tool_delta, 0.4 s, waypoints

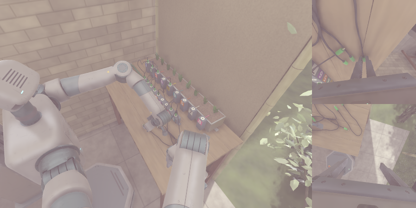R 88 625 198, 0 100 0, 59 0 -81, 128. L -80 862 613, -42 82 40, -69 0 -73, 12. Base. Camera 885, -1 73 69, 100 1 0

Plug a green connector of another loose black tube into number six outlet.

R500500500500500500500 L425496395519528466488 B500500500
